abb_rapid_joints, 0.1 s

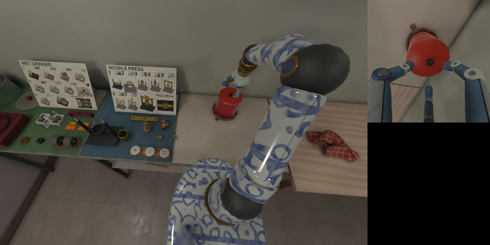R joints 22 31 19 95 -15 42 5, 605 -73 227, 25 -3 -97, 97 -3 26, 67, tips 0 -42 147, 36 21 147, -36 21 147. Torso joints 588. Base. Head 5 58. Camera 9 156 796, 53 5 -85, 9 -100 0
MoveAbsJ [21.6,30.6,19.0,94.7,-14.9,42.0,5.3], vmax, fine, tool0;
g_MoveTo 67.3;
Set_thumb [0.0,-42.4,146.9];
Set_index [35.7,20.9,146.9];
Set_middle [-35.6,20.6,146.7];
Set_torso [587.6];
Set_base [0.0,0.0,0.0];
Set_head [5.1,57.9];

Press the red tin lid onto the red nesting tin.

MoveAbsJ [23.3,20.7,19.0,108.7,-14.9,29.0,6.5], vmax, fine, tool0;
g_MoveTo 70.1;
Set_thumb [0.0,-43.2,146.9];
Set_index [37.2,21.6,146.9];
Set_middle [-36.9,21.5,146.7];
